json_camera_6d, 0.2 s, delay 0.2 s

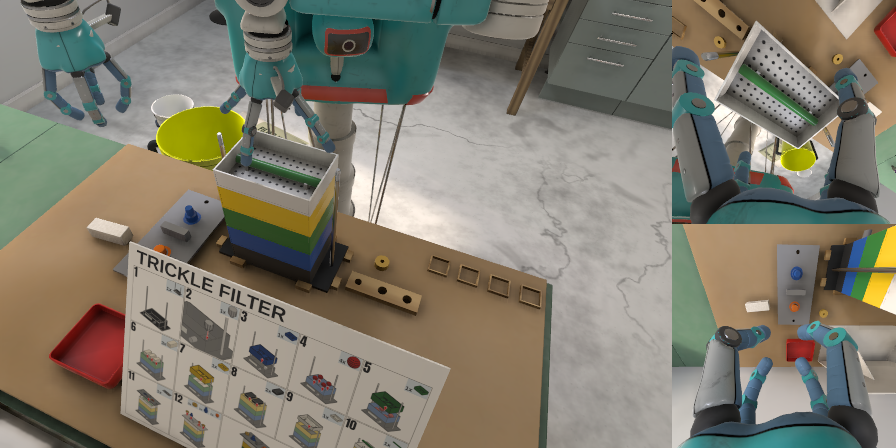R -362 -177 606, -5 65 76, 40 71 -59, 44, tips 0 -29 123, 29 0 123, 0 28 123, -29 0 123. L -94 -141 608, -6 65 76, -47 65 -60, 126, tips 0 72 124, 95 0 110, 0 -72 123, -93 0 112. Base. Camera 702, 5 -65 -76
{"right": {"position": [-0.362, -0.177, 0.606], "rotation": [0.917, -0.274, 0.292, 0.397, 0.706, -0.586], "gripper": 0.044, "thumb": [0.000, -0.029, 0.123], "index": [0.029, 0.000, 0.123], "middle": [0.000, 0.028, 0.123], "ring": [-0.029, 0.000, 0.123]}, "left": {"position": [-0.094, -0.141, 0.608], "rotation": [0.882, 0.387, -0.268, -0.467, 0.651, -0.598], "gripper": 0.126, "thumb": [0.000, 0.072, 0.124], "index": [0.095, 0.000, 0.110], "middle": [0.000, -0.072, 0.123], "ring": [-0.093, 0.000, 0.112]}, "base": [0.000, 0.000, 0.000]}

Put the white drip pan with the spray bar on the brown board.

{"right": {"position": [-0.362, -0.177, 0.606], "rotation": [0.917, -0.274, 0.292, 0.397, 0.706, -0.586], "gripper": 0.044, "thumb": [0.000, -0.028, 0.123], "index": [0.029, 0.000, 0.123], "middle": [0.000, 0.028, 0.123], "ring": [-0.029, 0.000, 0.123]}, "left": {"position": [-0.095, -0.122, 0.632], "rotation": [0.882, 0.387, -0.268, -0.468, 0.651, -0.598], "gripper": 0.126, "thumb": [0.000, 0.072, 0.124], "index": [0.096, 0.000, 0.109], "middle": [0.000, -0.072, 0.123], "ring": [-0.096, 0.000, 0.109]}, "base": [0.000, 0.000, 0.000]}
